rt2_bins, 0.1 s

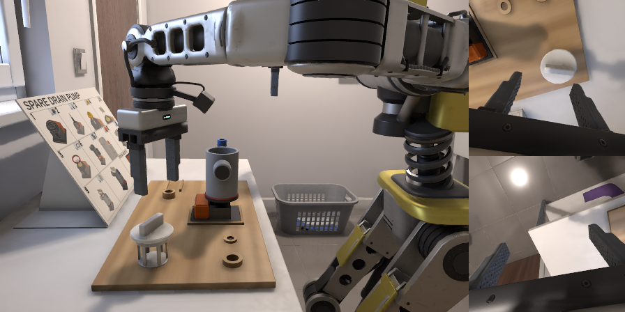R 298 -358 1060, 0 0 -100, 0 100 0, 110. L 496 254 949, -1 0 -100, 39 92 0, 68. Base. Camera 326 761 1130, 8 -96 -26, -100 -9 2

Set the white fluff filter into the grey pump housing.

0 128 128 128 128 128 128 0 129 132 119 129 127 134 98 128 128 128
